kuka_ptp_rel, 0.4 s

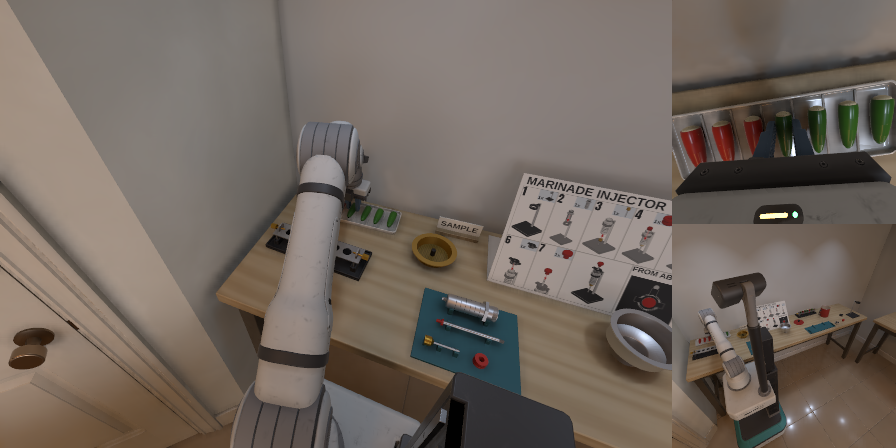R joints 77 54 73 -5 42 19, 211 -691 26, -1 -20 -98, -100 4 0, 23. Torso joints 516. Base. Head -67 43. Camera -44 74 693, 28 -67 -68, -92 -39 0

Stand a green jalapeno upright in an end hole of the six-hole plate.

PTP_REL {A1 0.22, A2 -2.45, A3 0.98, A4 0.33, A5 1.42, A6 -1.02}
GRIP(20.3)
